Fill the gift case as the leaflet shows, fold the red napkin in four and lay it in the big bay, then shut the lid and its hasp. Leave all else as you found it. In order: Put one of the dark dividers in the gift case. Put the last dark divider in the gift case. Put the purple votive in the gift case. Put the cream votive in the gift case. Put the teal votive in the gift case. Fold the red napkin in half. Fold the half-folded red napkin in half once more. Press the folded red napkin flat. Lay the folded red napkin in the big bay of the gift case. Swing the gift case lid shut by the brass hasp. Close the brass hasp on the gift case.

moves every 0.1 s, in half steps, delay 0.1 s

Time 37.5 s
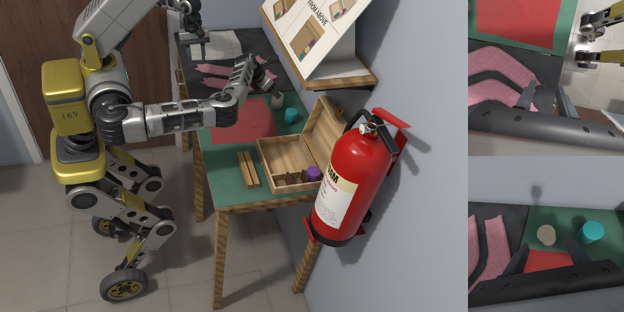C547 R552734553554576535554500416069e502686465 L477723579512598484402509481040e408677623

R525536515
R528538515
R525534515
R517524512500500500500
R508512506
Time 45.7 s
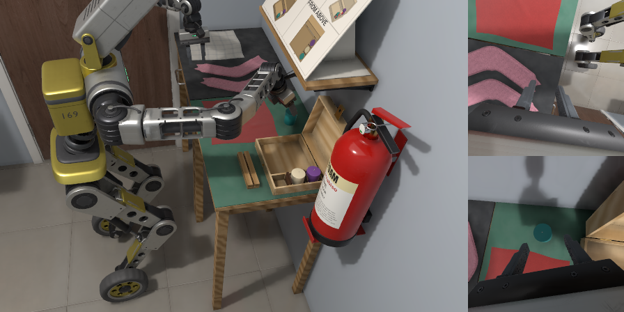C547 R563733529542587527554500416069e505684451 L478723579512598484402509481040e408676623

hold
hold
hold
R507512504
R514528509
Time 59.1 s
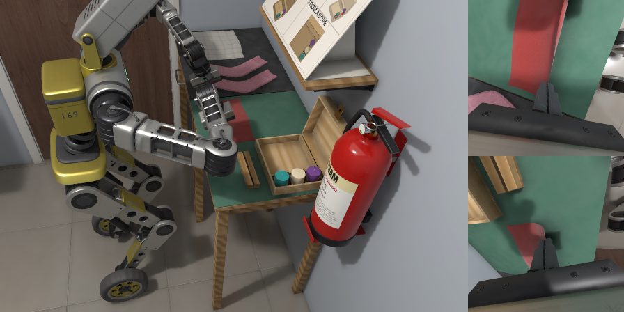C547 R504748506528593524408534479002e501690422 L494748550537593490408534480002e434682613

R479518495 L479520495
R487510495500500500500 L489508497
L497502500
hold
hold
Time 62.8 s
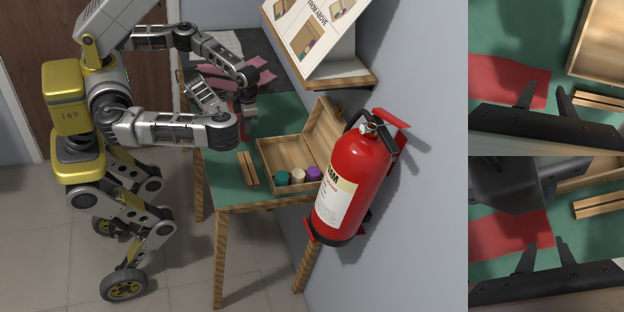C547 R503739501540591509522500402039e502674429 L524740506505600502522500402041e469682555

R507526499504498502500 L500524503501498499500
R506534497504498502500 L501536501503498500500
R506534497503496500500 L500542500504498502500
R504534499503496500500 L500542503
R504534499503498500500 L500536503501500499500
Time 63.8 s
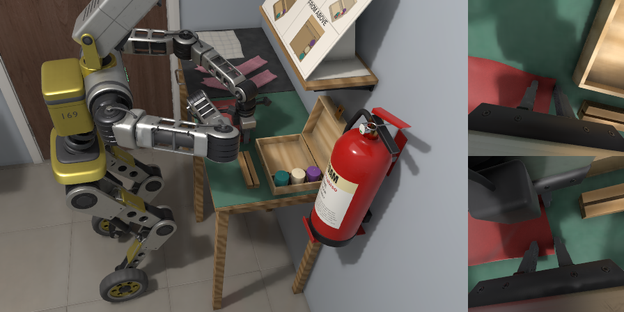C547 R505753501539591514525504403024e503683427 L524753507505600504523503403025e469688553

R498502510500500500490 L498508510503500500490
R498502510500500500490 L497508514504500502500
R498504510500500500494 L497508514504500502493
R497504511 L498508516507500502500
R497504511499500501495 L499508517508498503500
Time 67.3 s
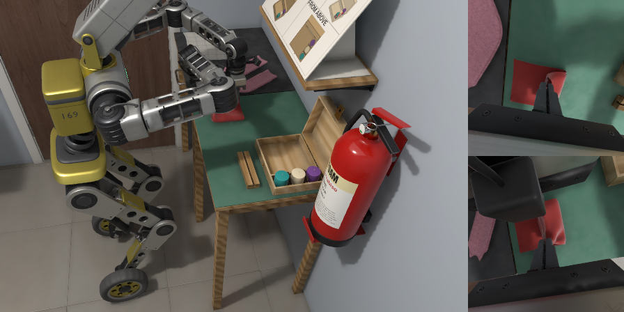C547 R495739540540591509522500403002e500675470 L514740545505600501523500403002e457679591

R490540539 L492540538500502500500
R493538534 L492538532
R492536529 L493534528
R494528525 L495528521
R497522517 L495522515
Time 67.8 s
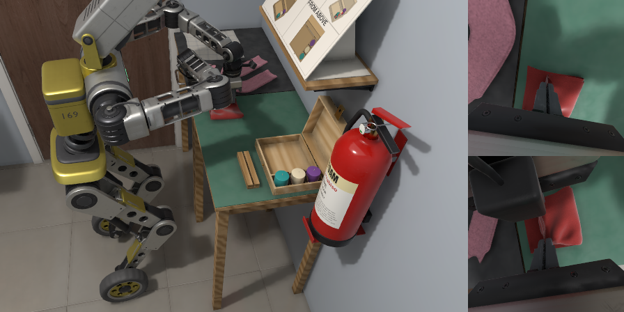C547 R493749549540591509523500403002e497682479 L512750554505600501523500403002e453683597

R498512507 L497512508
hold
hold
hold
R498500510500500503514 L498502510500500500515
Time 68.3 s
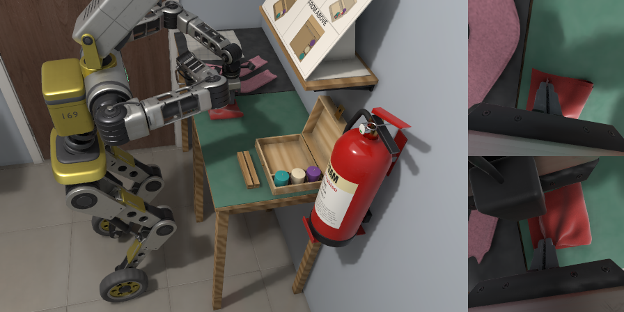C547 R492750550540591510523500403005e496683480 L512751555505600501522500403005e453684597

R498500518500500503530 L497502517500498500530
R497498520 L497496520
R497490517500498500500 L498486516500500500497
R498470510 L500464506
R503454494500500500485 L502452490503500500486
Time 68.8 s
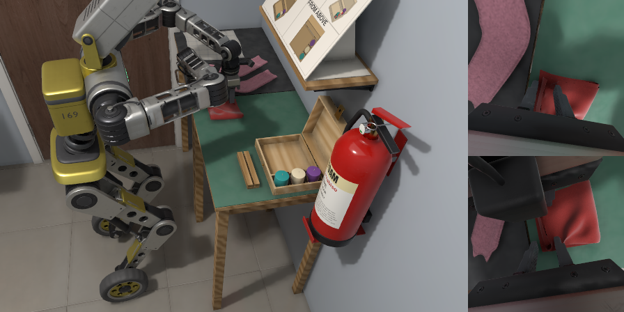C547 R492746555539592510523500403027e494682483 L511746558505600501523500403017e450683600

R510464464504500502500 L508464462507500502500
R515486437510500502490 L516488435510500502491
R518502426511500503500 L518506426511500503500
R516512433508500503500 L515514434508500503500
R510530458 L508530459504500502500
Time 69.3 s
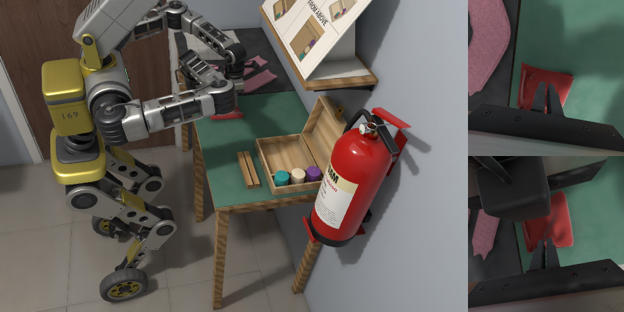C547 R496744538537591517523508403005e502679465 L515745542503600509523508403006e460680586

R505544482503500500500 L505544485503500500500
R502542496 L501542499
R500532500500500500516 L500532500499500499514
R497518508494500500500 L498516507496500498500
R497506514492500500529 L495506515493500498522
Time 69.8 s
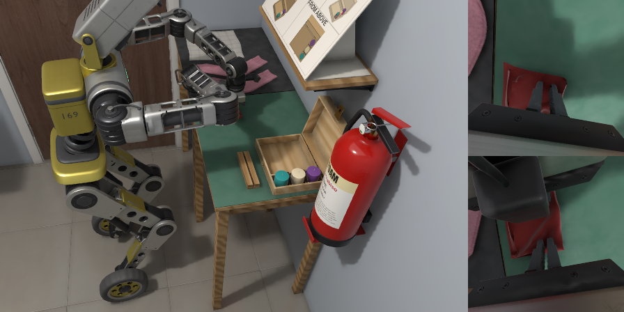C547 R496752539538591516524507403034e502683465 L515753543504600508523507403033e461685585

R497506517492500500500 L495506518493500498500
R497506517494502500517 L497506517494500500516
R494506520497500500500 L497504520497500500500
R495506518497500500516 L497506520497500500516
R495506521 L495504521
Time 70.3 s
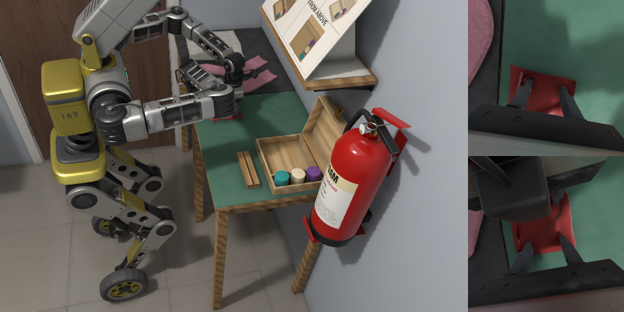C547 R495752543539592511523502403069e500683472 L514753547505600503523502403069e457685591

R495506518500500500516 L494504520500500500516
R495504518 L495504521
R497502517 L497502520
R497490514501500501500 L497488514
R498472504500500500490 L498470510501500501497
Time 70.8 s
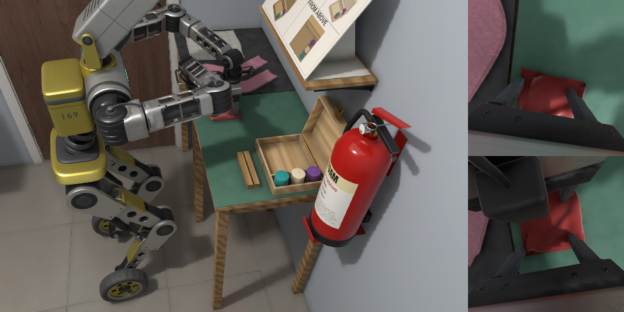C547 R494752547539592511523502403085e498683476 L513752551505600503523502403084e455685594

R505452490 L497450511500498500500
R508446476501500499470 L491442522500496500492
R516454455500502494500 L481444550500492500500e469466534
R520468440499502493489 L474450574499488499492e453470549
R517480448500502494500 L469454587500486497500e442476555
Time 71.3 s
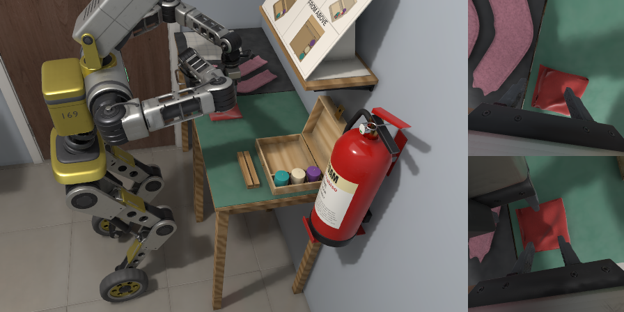C547 R497739536543590511522501402036e501675467 L508737564506600503531501405067e448677602

R512490466 L468456588500486497491
R506496483499500499500 L468454588501486499500
R502498496 L470454588500486500494
L472458581499486499500
L474462571500488497500
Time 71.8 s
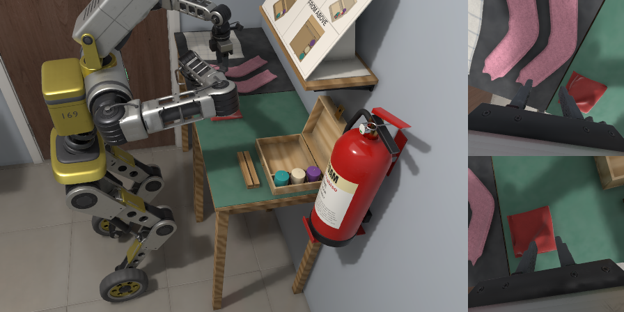C547 R498738533544589510522500402036e502674462 L500724587508600503543500410052e431673614

L480474552501490499500
L489484532
L495494515
L498498504500498500497
hold
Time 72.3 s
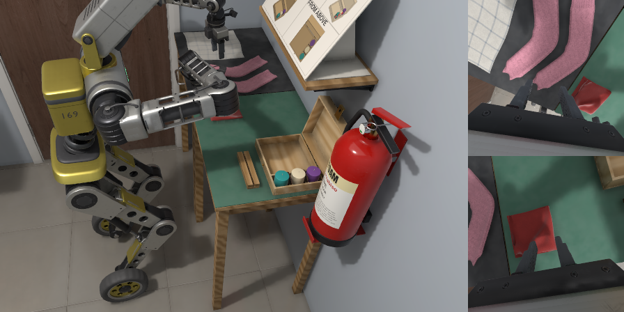C547 R498738533544589510522500402036e502674463 L497721593508600504546500411049e426673617

hold
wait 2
R511510500
R524520499503500500500
R537534498506498500500
R542542499
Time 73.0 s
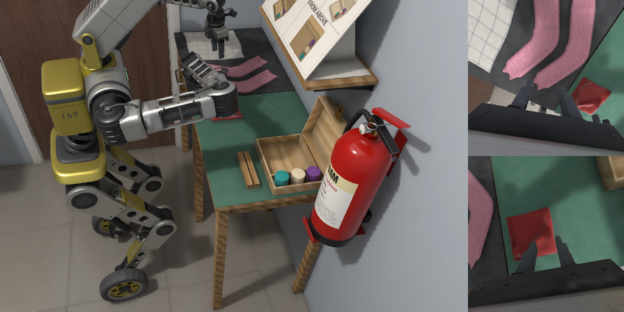C547 R503742533543589512523502403036e503677460 L497721593508600504546500411049e426673617

R531542498503498500500
R516540499
R506534500
R501526501501500499492
R498514504
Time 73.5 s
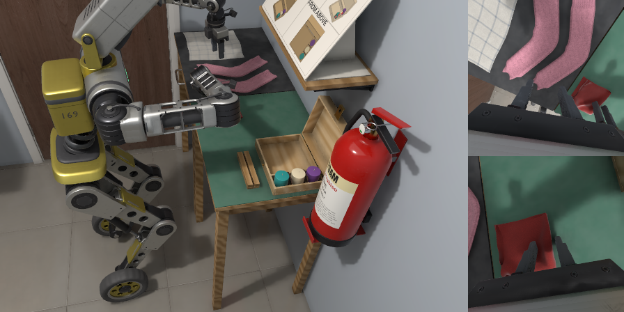C547 R508752533543589514523504403028e504683459 L497721593508600504546500411049e426673617

R498506507500500500492
R498506510
R497506508499500501490
R497506508499500501490
R498506510500500500494 L501500501
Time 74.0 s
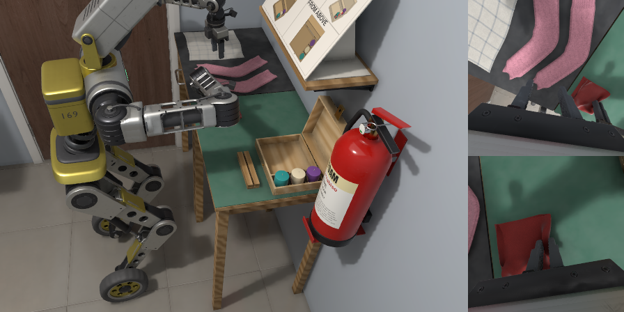C547 R507752535544589514523504403011e503683461 L497721593508600504546500411049e426673617

R497506511501500501495
R498508510
hold
R497506506
hold
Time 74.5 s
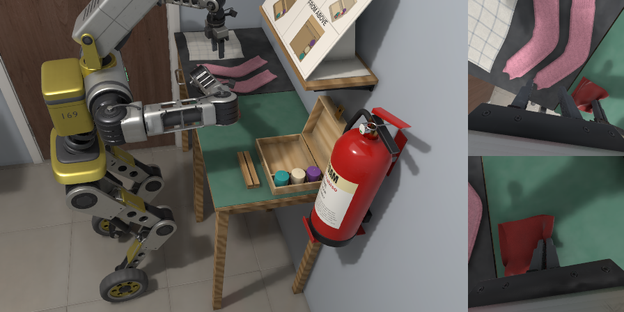C547 R507752537544589514523504403004e503683463 L497721593508600504546500411049e426673617

hold
hold
hold
R498490504
R497470506
R497448506500500500500
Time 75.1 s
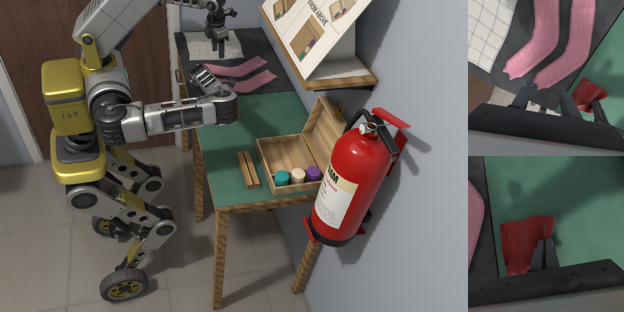C547 R507748538543589514523504403003e503682463 L498721594508600504546500411049e426673617

R500434506
R504428502
R509428495
R517426484497500500500
R526424475496502498500
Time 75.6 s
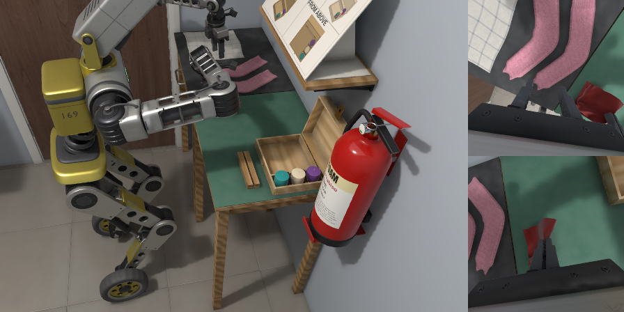C547 R509730536543589513523503403003e502671460 L498721594508600504546500411049e426673617

R535426467496502498500
R541432462
R551444458497502500500
R561460454
R569478454
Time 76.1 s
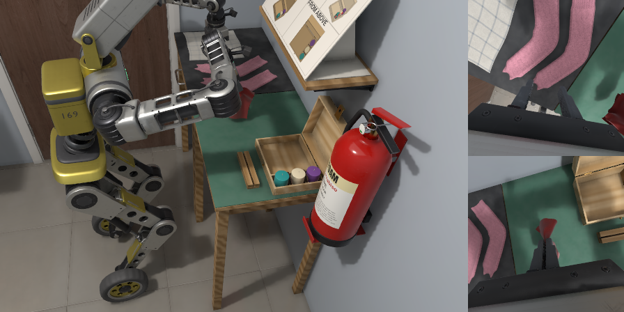C547 R523713524544589510522501402003e502664448 L498721594508600504546500411049e426673617

R574490453
R575496451
R576498453
R576498453
R572498451
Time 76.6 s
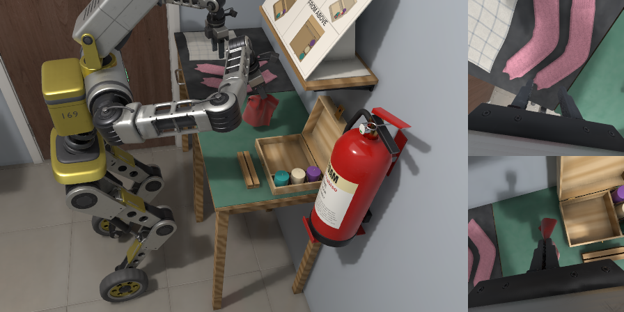C547 R542712513544589510522500402003e502667437 L498721594508600504546500411049e426673617

R561500451
R550504451
R536510450
R524518453499500499500
R514532468
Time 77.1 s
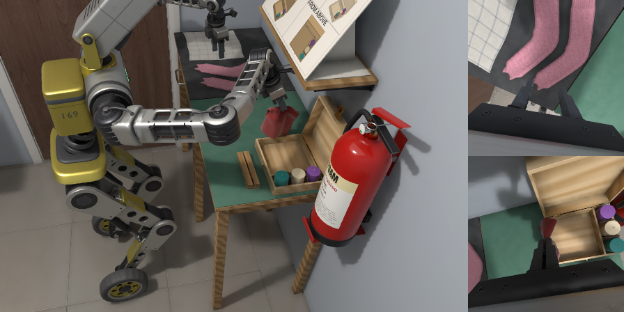C547 R555714498545589510522500402003e501670428 L498721593508600504546500411049e426673617

R508544482
R505550485
R505550479497502500500
R507548469
R507544463496502498500
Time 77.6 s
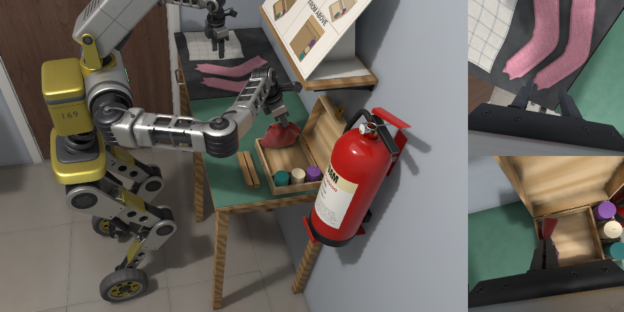C547 R557727493545589508521498402003e501676423 L498721594508600504546500411049e426673617

R508542459496502498500
R507540461494502500500e494510479
R508538462494504500500e494506481
R508536465496504498500
R508536465496502498500
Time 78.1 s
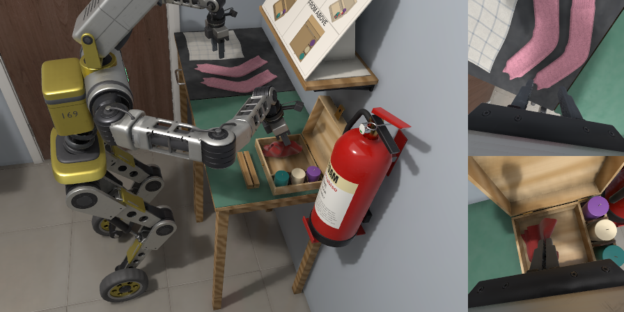C547 R559739481546589503518493402003e500680418 L498721594508600504546500411049e426673617

R508536465494502500500
R508536465493504498500
R507534466494504497500
R505528470496502498500
R505522476497502500500
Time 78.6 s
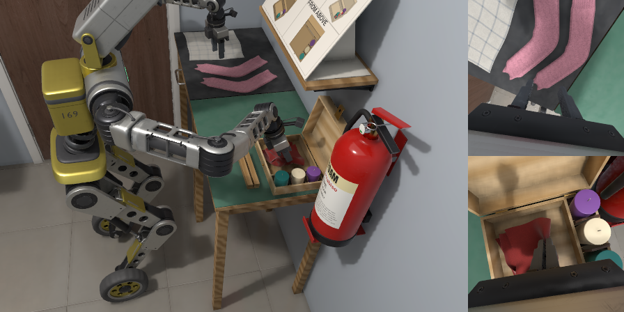C547 R561747472547588497516488402003e498683414 L498721594508600504546500411049e426673617

R503512489497502500500
R500506497
hold
hold
R500500500500500500509
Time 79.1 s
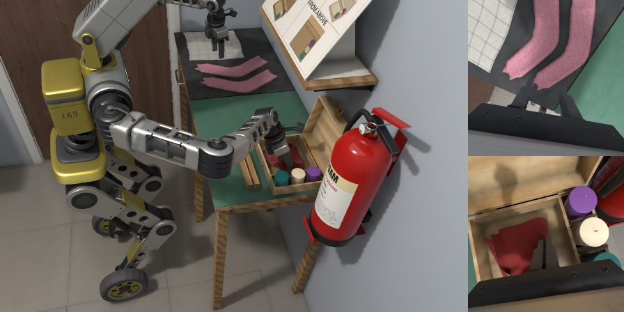C547 R561749472547588496515487402003e498684414 L498721594508600504546500411049e426673617

hold
hold
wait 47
R501500499
R502500490
R503498480
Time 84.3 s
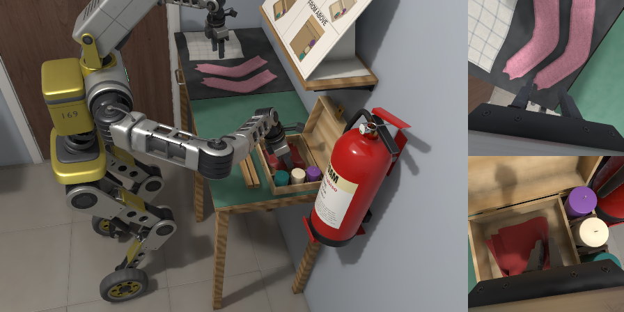C547 R562749470547588496515487402012e498684413 L498721594508600504546500411049e426673617

R505498476
R505498482500500500514
R502496496
R498492510501498501504
R495478513
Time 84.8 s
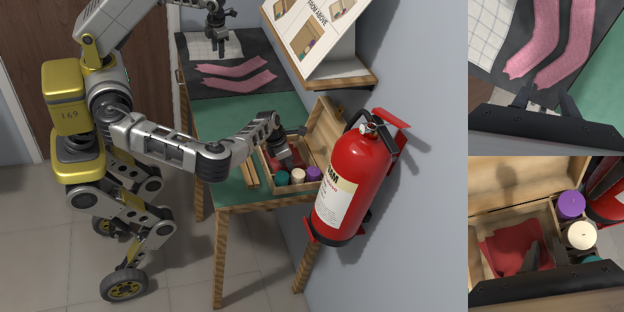C547 R562748468547588497516488402030e497684411 L498721594508600504546500411049e426673617

R495462510503498500505
R493448510507498499500
R491440511511496498511
R491430517513494493500
R488430519513492493504
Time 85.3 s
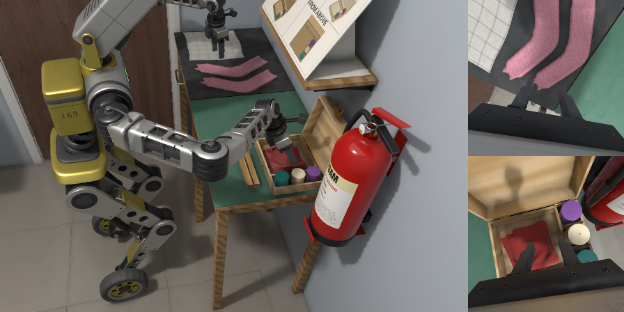C547 R560731472550587507520496402050e495679408 L498721594508600504546500411049e426673617

R492444515510494493500
R495466510507496496500
R498484504
hold
hold
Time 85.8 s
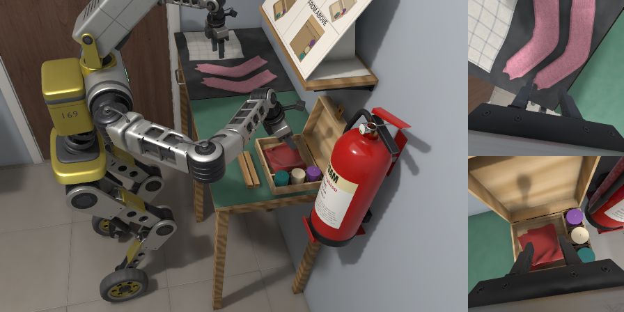C547 R559724474551585512522500402050e493677405 L498721594508600504546500411049e426673617

hold
R504514507500500500493
R509528516500500503480
R516544526500502506500
R522554532498502507487e524510543
R522560535498500507500e523512545
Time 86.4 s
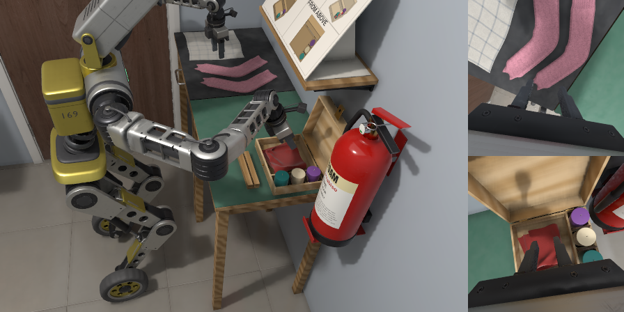C547 R562733479548587511521500402017e497679412 L498721594508600504546500411049e426673617

R520558533498500507495
R515552525
R511542514
R505536506500500500500
R501532501
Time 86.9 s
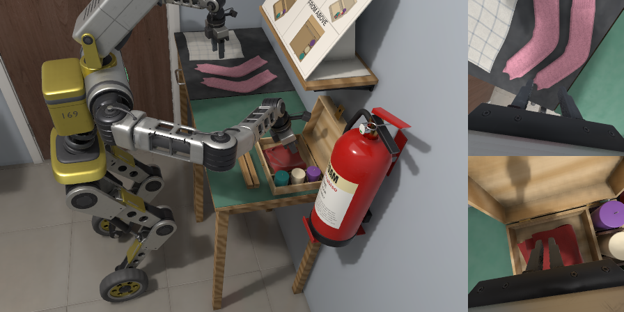C547 R566745485545589510521500402012e501684421 L498721594508600504546500411049e426673617

R501528501
R499524501
R497514506
R495504513
R494506517
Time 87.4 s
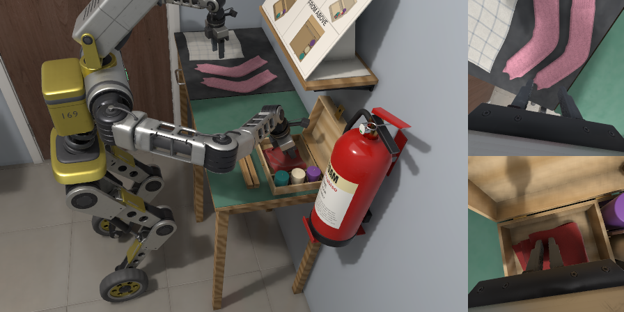C547 R566751486545589510521500402012e502686422 L497721593508600504546500411049e426673617

R494506520
R492506518
R492504518
R492494515
R494480511
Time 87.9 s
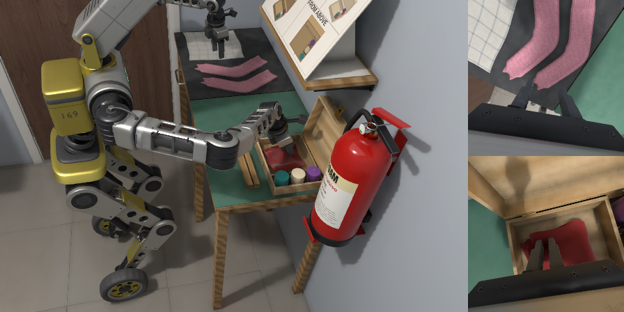C547 R564750490545589509521500402012e502686425 L498721594508600504546500411049e426673617

R496458504
R495444494500500500515
R488436478500500497500
R481432465502500493532
R476432457503500492500
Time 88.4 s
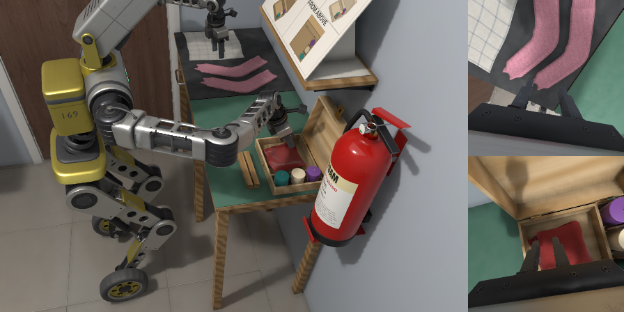C547 R561735487548587510521500402044e500680418 L498721594508600504546500411049e426673617

R475438455503500492506
R481454465502500493500
R488474478
R495488489
hold
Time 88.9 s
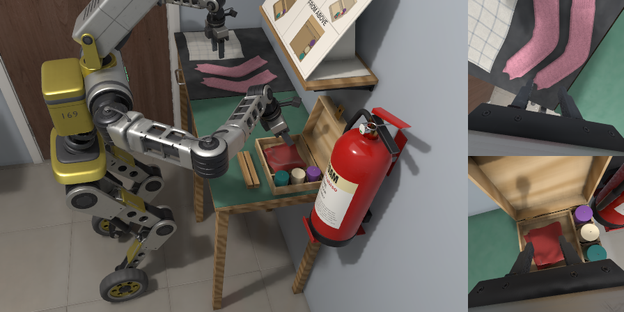C547 R557725479552585512521500402050e495677408 L498721594508600504546500411049e426673617

R500498500
hold
hold
hold
R513488499502500490500
R527472499503500480500
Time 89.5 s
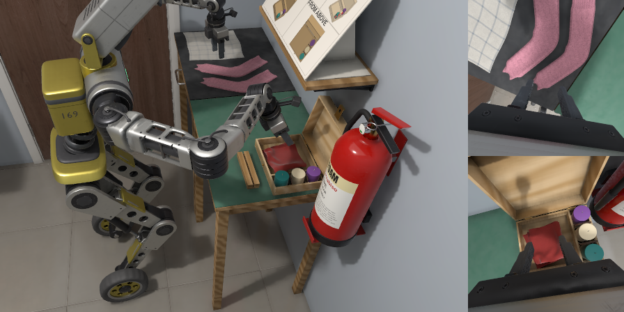C547 R558723479554583512521500402050e495677408 L498721594508600504546500411049e426673617

R540458501505500473500
R548448504508500468500
R551444502508500465500e496492496
R550442500507500463500
R550442500507500463500
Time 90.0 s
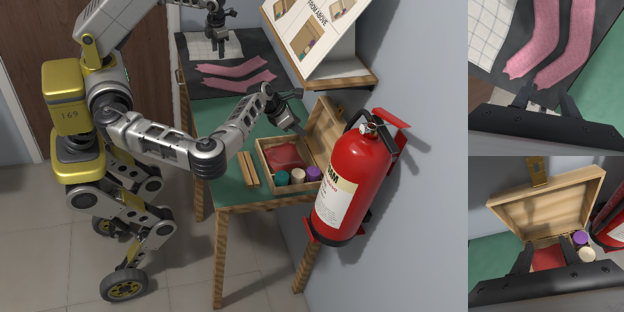C547 R570709479576563517521500402050e494675407 L498721594508600504546500411049e426673617

R551444502507500463500
R550444500508500465500
R545444501507498466500
R537456501507500472500
R524470502503500480500
